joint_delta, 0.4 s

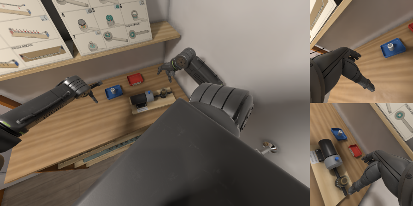R joints -26 43 35 126 53 -76 4, 375 -428 258, 0 0 -100, 100 0 0, 81, tips 13 -10 103, 18 89 104, 3 90 105, -11 90 102, -24 88 86. L joints 83 10 -101 82 46 -69 85, 582 -40 246, 0 0 -100, -100 0 0, 81, tips 13 10 103, 18 -89 104, 3 -90 105, -11 -90 102, -24 -88 86. Torso joints 930. Base. Head -47 60. Camera 100 -51 733, 34 -36 -87, -73 -69 0

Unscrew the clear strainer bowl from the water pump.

R506504491501495497508500 L499503500496502505495500 B508509485
